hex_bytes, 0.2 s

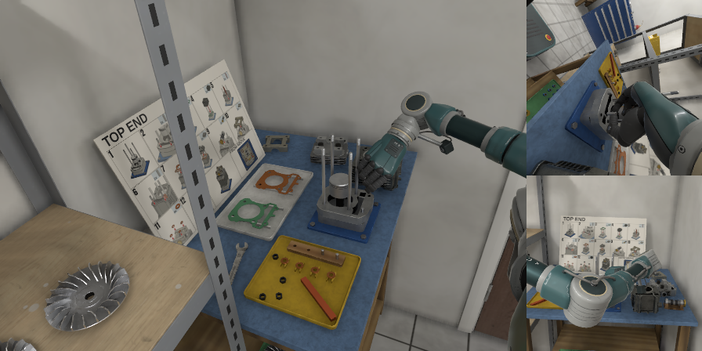R 194 565 727, -53 84 10, -41 -15 -90, 0, tips 17 35 106, 19 53 108, 7 44 67, -10 41 59, -21 41 54. Base. Camera 1443, -6 57 82, 99 10 0

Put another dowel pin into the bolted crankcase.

800800800800800800FFF80080080080080080080180080E8017FE80E7FF7F380D800800800
